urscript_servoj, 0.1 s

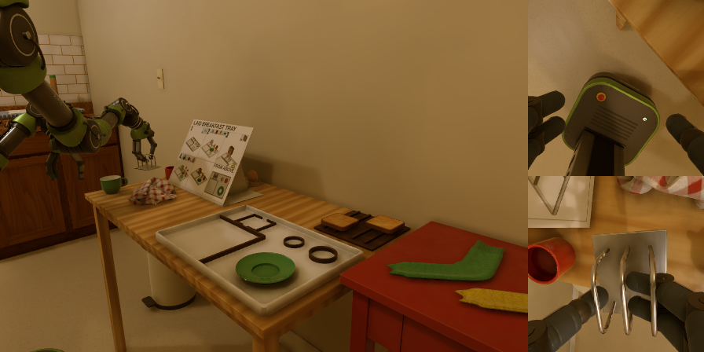R joints -34 42 62 -30 -63 -141, 707 127 880, 18 0 -98, -98 2 -18, 14, tips 0 -15 145, 12 16 146, -12 17 146. L joints 4 -8 136 40 -108 129, 388 178 870, 0 0 -100, 40 -91 0, 84, tips 0 51 145, 12 -50 147, -12 -50 147. Torso joints 548. Base. Camera -272 -1095 1201, 81 53 -27, 54 -84 -2
servoj([-0.5946, 0.7397, 1.0895, -0.5168, -1.1082, -2.4617]) # right
rq_move(226) # right
set_thumb([0.000, -0.015, 0.145]) # right
set_index([0.012, 0.016, 0.146]) # right
set_middle([-0.012, 0.017, 0.146]) # right
servoj([0.0777, -0.1400, 2.3757, 0.6909, -1.8806, 2.2496]) # left
rq_move(86) # left
set_thumb([0.000, 0.051, 0.145]) # left
set_index([0.012, -0.050, 0.147]) # left
set_middle([-0.012, -0.050, 0.147]) # left
set_torso([0.548])
set_base([0.000, 0.000, 0.0000])

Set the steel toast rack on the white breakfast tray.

servoj([-0.5940, 0.7204, 1.1276, -0.5116, -1.1246, -2.4726]) # right
rq_move(255) # right
set_thumb([0.000, -0.010, 0.143]) # right
set_index([0.012, 0.012, 0.145]) # right
set_middle([-0.012, 0.013, 0.145]) # right
rq_move(85) # left
